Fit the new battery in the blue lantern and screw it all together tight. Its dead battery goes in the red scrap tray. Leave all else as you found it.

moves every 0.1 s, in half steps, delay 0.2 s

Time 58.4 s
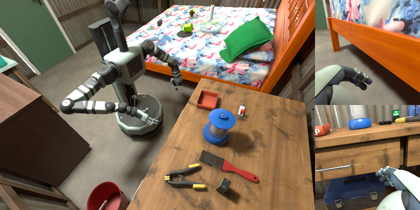C548 R475679391569557544554500416081t513469589i518610590m503610590r490611588e360636381 L528774587547567558577500437060t513497605i520425606m505424605r492466556e516684543

R501540502e502544499 L500542500e501542502
R499544503e502544499 L498542501e500544500
R498544501e500544500 L498544501e499544498
R498544501e500544500 L500544500e499546498
R500542500e502544499 L500544500e500544500
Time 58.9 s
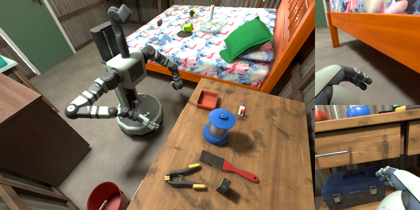C548 R475691391569557544554500416081t513469589i518610590m503610590r490611588e360647381 L528785587547567558577500437060t513497605i520425606m505424605r492466556e516695544

R500542500e502544499 L500542500e500544500
R498542501e500544500 L500542500e500542500
R498542501e500542500 L500542500e500542500
R499540503e500542500 L498540501e501542502
R499542503e502544499 L498542501e500544500
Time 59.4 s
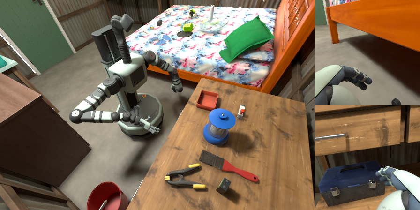C548 R475702390569557544554500416081t513469589i518610590m503610590r490611588e360659381 L528797587547567558577500437060t513497605i520425606m505424605r492466556e516707543

R500540500e500544500 L501542502e500542500
R500542500e500542500 L500542500e500542500
R500540500e502542499 L500540500e500542500
R498540501e500540500 L500540500e500542500
R498538501e500540500 L500538500e503540501
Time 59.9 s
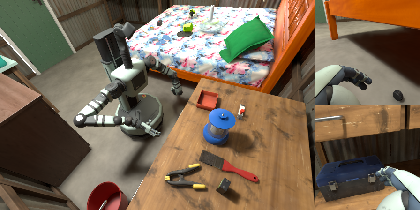C548 R475714391569557544554500416081t513469589i518610590m503610590r490611588e360670381 L528808587547567558577500437060t513497605i520425606m505424605r492466556e516718544

R498534501e498542501 L500534500e507536506
R500526500e498538501 L500526500e507528508
R500518500e500526500 L500520500e504520505
R498512501e500512500 L500512500e500514500
Re500504500 L498506501
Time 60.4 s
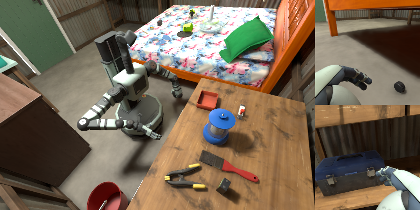C548 R475723391569557544554500416081t513469589i518610590m503610590r490611588e359681381 L528818587547567558577500437060t513497605i520425606m505424605r492466556e517728545

hold
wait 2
L500500500
R500504500
R500508500e502510499 Le504502505
R500512500e500516500 Le508502510
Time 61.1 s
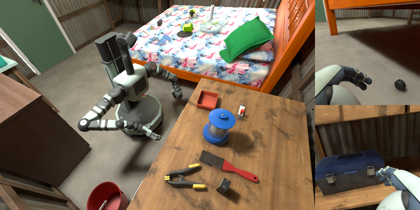C548 R475725391569557544554500416081t513469589i518610590m503610590r490611588e359683381 L528819587547567558577500437060t513497605i520425606m505424605r492466556e517729545

R499516503e500520500 Le509504514
R499522503e500522500 L500498500e510504516
R500526500e500526500 Le511504519
R500528500e500530500 Le512506521
R498534501e500534500 Le512508521
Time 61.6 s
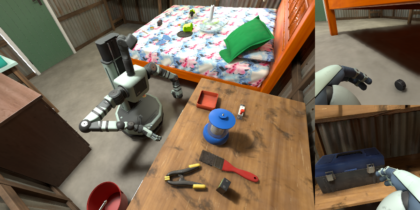C548 R475729391569557544554500416081t513469589i518610590m503610590r490611588e359687381 L528819587547567558577500437060t513497605i520425606m505424605r492466556e519730548

R498536501e500538500 Le514508520
R500538500e500540500 Le516506515
R500540500e502542499 Le522504507
R500542500e502542499 Le525500499
R498546501e500544500 L501498502e525500497
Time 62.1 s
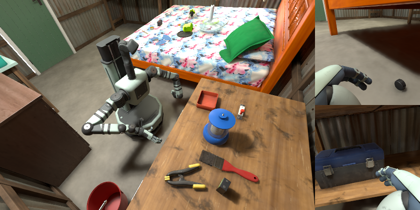C548 R475738391569557544554500416081t513469589i518610590m503610590r490611588e359696381 L528819587547567557577500437060t513497605i520425606m505424605r492466556e523732553

R498544501e500544500 Le523500498
R500542500e500544500 Le518502498
R500544500e502542499 L498498501e518502496
R500542500e502540499 Le516502496
R498544501e502540499 Le514504497
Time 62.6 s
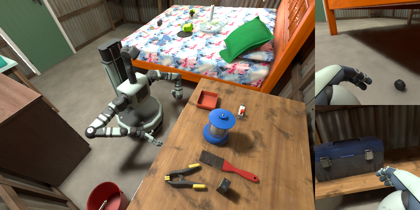C548 R475749391569557544554500416081t513469589i518610590m503610590r490611588e359708381 L528819587547567557577500437060t513497605i520425606m505424605r492466556e529732553

R499540503e502540499 Le512504498
R500538500e500540500 L500500500e510506498
R500534500e500540500 Le509506501
R500530500e498540501 Le505506502
R499528503e498534501 L500500500e504506500
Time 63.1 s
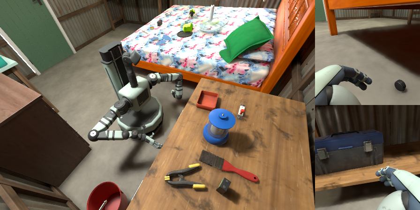C548 R475761391569557544554500416081t513469589i518610590m503610590r490611588e360718381 L528819587547567557577500437060t513497605i520425606m505424605r492466556e532732553

R498522501e500526500 Le504504499
R498520501e500518500 L499502503e503504497
R500516500e502514499 Le503504497
R500510500e502510499 L500502500
hold
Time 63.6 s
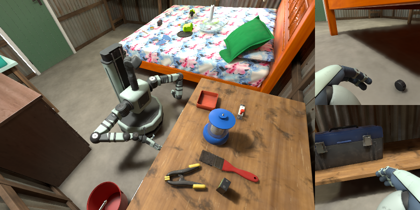C548 R475768391569557544554500416081t513469589i518610590m503610590r490611588e359726381 L528819587547567557577500437060t513497605i520425606m505424605r492466556e533732553

hold
L500502504i500499500
L501512521502494499500t500496500i500502500m500504500e503506490
L503524542504488499500t500495500i500504500m500505500e506510481
R500500500 L507538566505482496500m500505500e503522484
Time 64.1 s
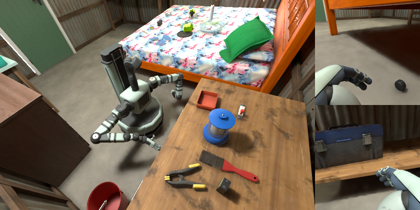C548 R475770391569557544554500416081t513469589i518610590m503610590r490611588e359728381 L528819587547567557577500437060t513497605i520424606m505424605r492466556e533733553

L508550585505478496500t500497500i500504500e494540500
L508556591505476496500t500497500i499500500e485554516
L507552589505476496500t500491500i499503500m500504500r500500498e480562516
L506542574505478496500t500499500i500501500m500501500r500501500e481558507
L505532556503484497500t500495500i500503500m500503500r500500499
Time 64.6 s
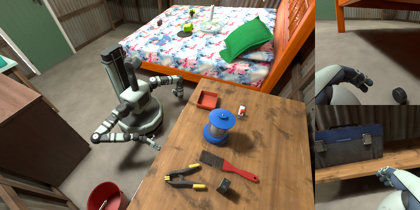C548 R475770391569557544554500416081t513469589i518610590m503610590r490611588e359728381 L529830605539563568587500450050t513492605i520429606m505430605r492466556e533740552

L504518528t500504500i501500500m500499500r500500501
Lt500503500
L500500500500500500500m500498500
hold
hold
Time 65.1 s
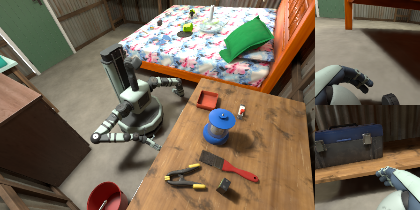C548 R475770391569557544554500416081t513469589i518610590m503610590r490611588e360728381 L530837618532560573592500461045t513488605i520431606m505432605r492466555e529750553

L500498500
hold
L500498500
L502498499
hold
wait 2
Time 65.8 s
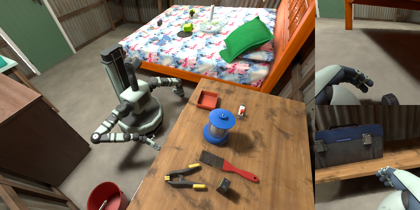C548 R475770391569557544554500416081t513469589i518610590m503610590r490611588e360728381 L530837618531560573592500461048t513491605i520430606m505430605r492466556e529750553

L505510513
L510520528
L513526536
L514524531
L509514518
L503504508
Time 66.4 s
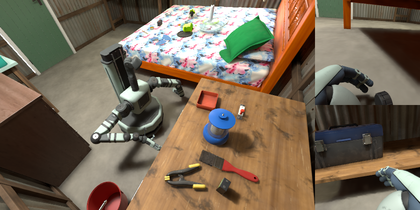C548 R475770391569557544554500416081t513469589i518610590m503610590r490611588e360728381 L532841622531560574592500461048t513491605i520430606m505430605r492466556e527756552

hold
hold
Lt500498500i500501500m500502500
Lt500495500i500504500m500505500
hold
Lt500495500i500505500m500505500
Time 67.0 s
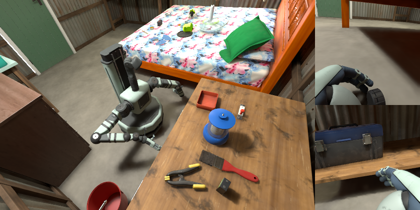C548 R475770391569557544554500416081t513469589i518610590m503610590r490611588e360728381 L533843625531560573592500460047t513490605i520430606m505431605r492466556e526759552

Lt500496500i500506500m500505500
Lt500496500i500506500m500505500
Lt500496500i500506500m500505500
Lt500496500i500506500m500505500
Lt500495500i500507500m500505500
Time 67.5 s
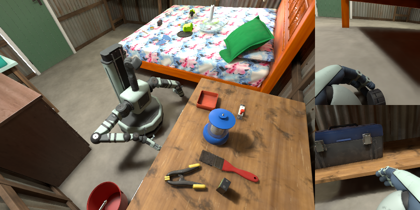C548 R475770391569557544554500416081t513469589i518610590m503610590r490611588e360728381 L533843625531560573592500460033t513484605i520439606m505439605r492466556e526759552

Lt500500499i499507500m500499500
Lt500491498i499504499m500503499r500500499
Lt501482495i498507497m500507497r500500497
L499496498t503474493i498510496m499511496
L494472485500502500500t503476493
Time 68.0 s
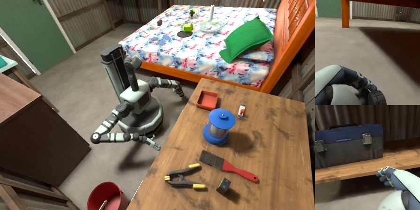C548 R475770391569557544554500416081t513469589i518610590m503610590r490611588e360728381 L533842625531560573592500461027t512483605i520444606m505441605r492466556e526759552

L488448466498506501500i499512496m500511496r500500498
L480436435495514504500r500500498
L474434407493522505500m500511496r500500498e518410525
L475434392491528505500e513422512
L475434390491530505500t502477493r500500498e522432473
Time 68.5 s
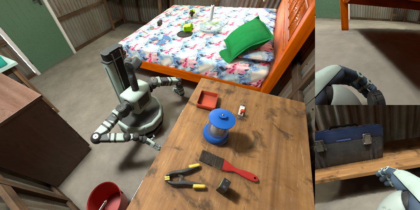C548 R475770391569557544554500416081t513469589i518610590m503610590r490611588e360728381 L531834617534562571590500456024t513480604i520445605m506442605r492466552e530746555

L474434394493528505500e533434433
L476434405494524507500e534442402
L480446422496518506500i498511497r500499498e522452409
L484460444497514503500e511472436
L491480469
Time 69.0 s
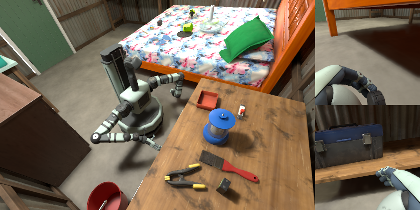C548 R475770391569557544554500416081t513469589i518610590m503610590r490611588e360728381 L525817589547569555576500435024t512480604i521445605m505442605r492466549e536727546

Lt502484496i498508498m500508498r500499499
hold
Lr500499499
hold
hold
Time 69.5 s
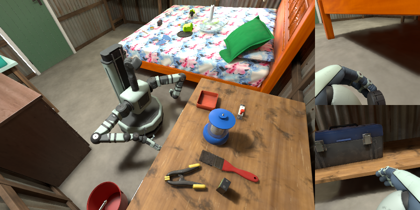C548 R475770391569557544554500416081t513469589i518610590m503610590r490611588e359728381 L522812581549570551572500431025t512480604i520444606m505442605r492464547e538722537

hold
L499502498
hold
Lt503483495m499509496
hold
Lt502482495i499509497
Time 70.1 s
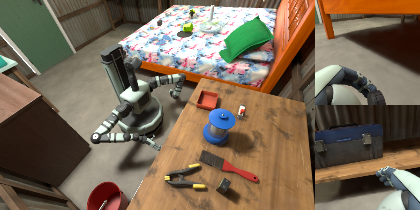C548 R475770391569557544554500416081t513469589i518610590m503610590r490611588e359728381 L522812581549570552572500431025t512481604i520444606m505442606r492464547e538723537

L500498500m500508497
R498494501e500492500 L500494500e500494500
R498486501e500486500 L498486501e500488500
R500478500e502478499 L500480500e500480500
R500472500e502472499 L501474502e500474500
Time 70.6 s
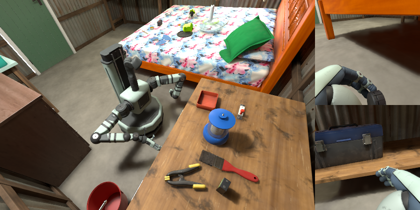C548 R475769391569557544554500416081t513469589i518610590m503610590r490611588e359728381 L522811581549570551572500431025t513481604i520444605m505443605r492464547e538722537

R500466500e502466499 L500468500e500468500
R500460500e502460499 L498462501e499462498
R500456500e500456500 L500456500e499456498
R498450501e500454500 L500450500e500450500
R498444501e498454501 L500444500e499446503
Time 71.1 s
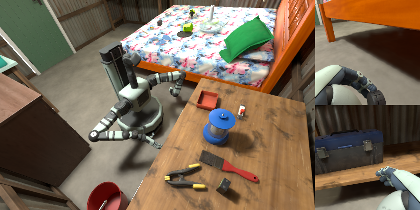C548 R475760391569557544554500416081t513469589i518610590m503610590r490611588e359720381 L522803581549570551572500431025t513481604i520444605m505443605r492464547e538715537

R498444501e500454500 L498444501e499446503
R500450500e502456499 L498452501e500454500
R500458500e502458499 L501458502e500458500
R500458500e502458499 L501458502e500460500
R500456500e502458499 L500456500e500458500
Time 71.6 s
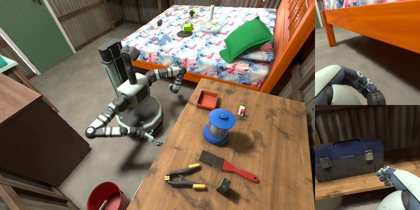C548 R475747391569557544554500416081t513469589i518610590m503610590r490611588e359708382 L522789581549570551572500431025t513481604i520444605m505443605r492464547e537701538

R499458503e502458499 L500460500e499460498
R499458503e500458500 L500458500t500482495e499460498
R500458500e500458500 L500458500e500460500
R500456500e500458500 L498456501e500456500
R500456500e500458500 L498458501e499458498
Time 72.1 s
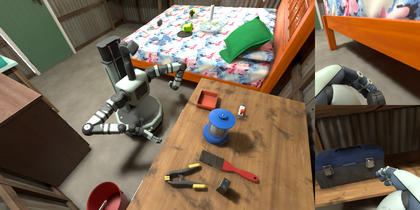C548 R475736391569557544554500416081t513469589i518610590m503610590r490611588e359697382 L522778581549570551572500431025t513481604i520444605m505442605r492464547e537690538

R498458501e500458500 L500458500e499460498
R498460501e500458500 L500460500e500460500
R500456500e500456500 L500456500e500456500
R500454500e502456499 L500456500e500456500
R498452501e500456500 L500454500e500456500
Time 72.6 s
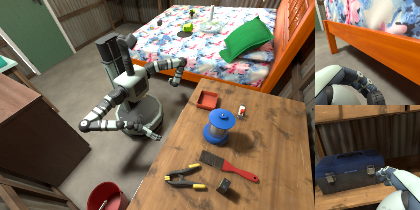C548 R475726391569557544554500416081t513469589i518610590m503610590r490611588e359685382 L522768581549570551572500431025t512481604i520445605m505442605r492464547e537679538

R498456501e500456500 L498456501e500458500
R499454503e502456499 L498454501e500454500
R501456502e502456499 L500456500e499456498
R500458500e502456499 L501458502e501458497
R500456500e502454499 L501458502e499458498
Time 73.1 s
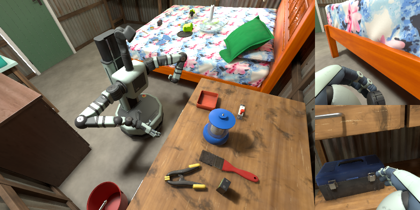C548 R475713391569557544554500416081t513469589i518610590m503610590r490611588e359674382 L522755581549570551572500431025t512481604i520445605m505442605r492464547e537667538

R498452501e500454500 L498454501e500456500
R498452501e500454500 L498454501e500454500
R498454501e502454499 L498454501e500454500
R500456500e502454499 L500454500e499454498
R500452500e502456499 L500454500e500454500
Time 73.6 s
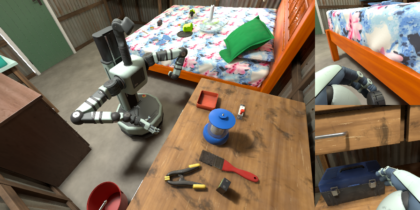C548 R475701391569557544554500416081t513469589i518610590m503610590r490611588e359662382 L522744581549570551572500431025t512481604i520445605m505442605r492464547e537655538

R498454501e500456500 L500454500e500456500
R499454503e500456500 L498454501e500456500
R499456503e502456499 L498458501t503482495e501458497
R500456500e502456499 L500456500e499456498
R500454500e502456499 L500454500e500454500
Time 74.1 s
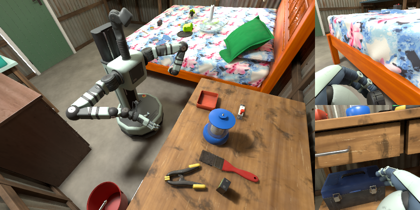C548 R475689391569557544554500416081t513469589i518610590m503610590r490611588e359650382 L522731581549570551572500431025t512481604i520445605m505442605r492464547e537643538

R498454501e502456499 L498456501e500456500
R498456501e502456499 L499458503e500458500
R498458501e502456499 L501458502e499458498
R500460500e502456499 L500460500t501483496m500508498e501460497
R498464501e504456499 L500466500e500466496
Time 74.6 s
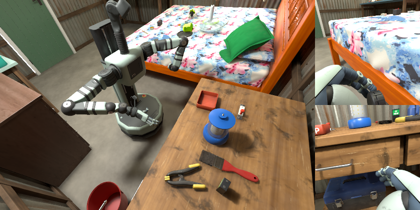C548 R475678391569557544554500416081t513469589i518610590m503610590r490611588e359638382 L522720581549570551572500431025t513481604i520444605m505442605r492464547e537632538

R498470501e504464499 L498472501e501474497
R499480503e502476499 L498480501e499480498
R501486502e502488499 L500486500
R500492500e502494499 L500492500
hold
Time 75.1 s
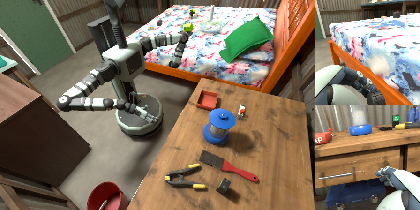C548 R475670391569557544554500416081t513469589i518610590m503610590r490611588e359629381 L522713581549570551572500431025t512481605i520445605m505442605r492464547e538624537

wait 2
R498496501 L498496501
R498488501e500492500 L498490501e500490500
R499478503e502478499 L498478501e500480500
R499466503e502466499 L500466500e500466500
R498456501e502458499 L501458502e500458500
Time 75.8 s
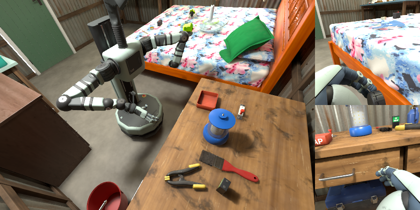C548 R475669390569557544554500416081t513469589i518610590m503610590r490611588e359627381 L522712581549570551572500431025t512481605i520445605m505442605r492464547e538622537

R498448501e500454500 L499448503e501448502
R498442501e500452500 L498442501e499444503
R498444501e500454500 L498446501e499446503
R498454501e502456499 L498456501e499456498
R501458502e504458499 L500458500e501458497
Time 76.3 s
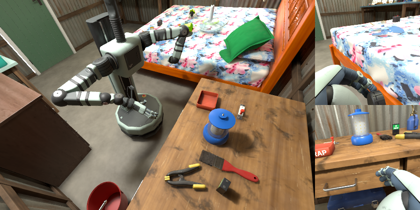C548 R475657391569557544554500416081t513469589i518610590m503610590r490611588e359617382 L522700581549570551572500431025t512481605i520445605m505442605r492464547e537610538

R501456502e504458499 L500456500e500458500
R498458501e502458499 L499458503e500458500
R498458501e500458500 L499460503e499460498
R498458501e502458499 L500458500t503483496i498508498m500508497e499458498
R498456501e502458499 L500456500e500458500
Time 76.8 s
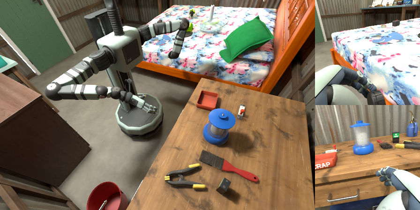C548 R475646391569557544554500416081t513469589i518610590m503610590r490611588e359605382 L522688581549570551572500431025t512481605i520445605m505442605r492464547e537599538

R498458501e502458499 L498458501e500460500
R499458503e502458499 L498458501e499460498
R501458502e502458499 L498460501e501460497
R498458501e502458499 L498458501e499458498
R498458501e502458499 L499458503t501482495e500458500
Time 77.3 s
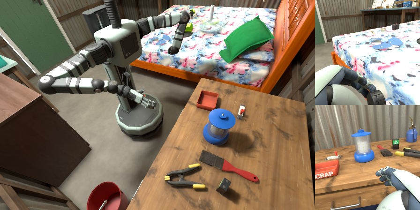C548 R475635391569557544554500416081t513469589i518610590m503610590r490611588e359594382 L522677581549570551572500431025t514481605i519444605m505442605r492464547e537588538

R498464501e502458499 L499464503e501464497
R498474501e503466497 L500476500e500476496
R500486500e504482499 L500488500
Lt501481494i499510497m500509496
hold
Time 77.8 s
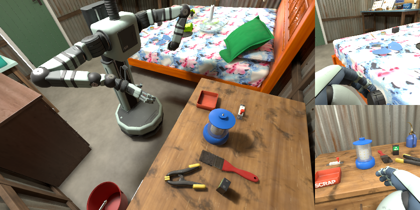C548 R475625391569557544554500416081t513469589i518610590m503610590r490611588e359583381 L522668581549570551572500431025t513481605i519444605m505442605r492464547e538578537

L498498501t501480494
hold
Lt501479494i499510497m499510497
B502497501
Lt502478494i499511497 B506492503
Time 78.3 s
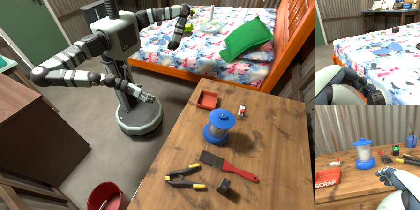C548 R475625390569557544554500416081t513469589i518610590m503610590r490611588e359583381 L522667581549570551572500431025t513480604i520444605m506442605r492464547e538578537

R497500499 Lm500511496 B511485506
B516477508
Lt502484496i498508498m500509497 B521470511
B525465513
B529460516
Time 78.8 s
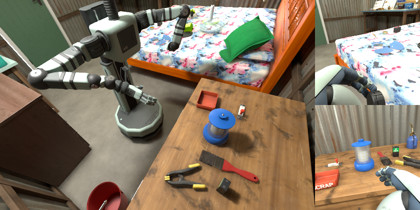C548 R476625386569557545555500416081t513469589i518610590m503610590r490611588e361583373 L521668577549570552573500432024t512480604i521445605m505442605r492464547e537578532

B533454517
B536450519
B539447520
B541444521
B542442522
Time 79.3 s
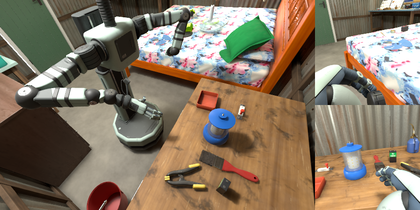C548 R483625361566557549560500420081t513469589i518610590m503610590r490611588e368583343 L516667554545570555577500436025t512480605i520444606m505442605r492464547e534578511

B542442522
B542442522
R499498503 B542443522
B541444521
B539447520
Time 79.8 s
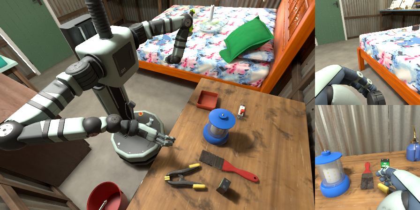C548 R494625328562557555566500425081t513469589i518610590m503610590r490611588e381583302 L512667524541570558582500443025t512480605i520444606m505442605r492464547e533578483

B536450519
B533454518
B529459516
B525465513
B521471511
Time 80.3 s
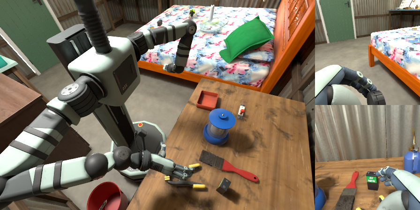C548 R506625300558557559571500430081t513469589i518610590m503610590r490611588e395583266 L509667496536570561586500449025t512480605i520444606m505442605r492464547e534578458

B517477509
B512484506
B506491503
hold
hold
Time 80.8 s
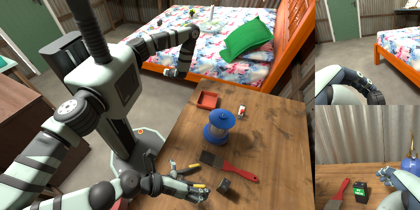C548 R514625286555557561574500433081t513469589i518610590m503610590r490611588e404583247 L509667482534570563588500452025t512480605i520444606m505442605r492464547e535578444

hold
hold
hold
hold
hold
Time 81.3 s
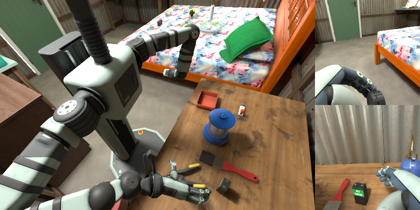C548 R514625286555557561574500433081t513469589i518610590m503610590r490611588e404583246 L509667482534570563588500452025t512480605i520444606m505442605r492464547e535578444

hold
R511504519 L515494505496508501500
R526508542 L535488508493520505500
R541514566 L562478511489534506500
R550518579 L583470512488548509500t502482495
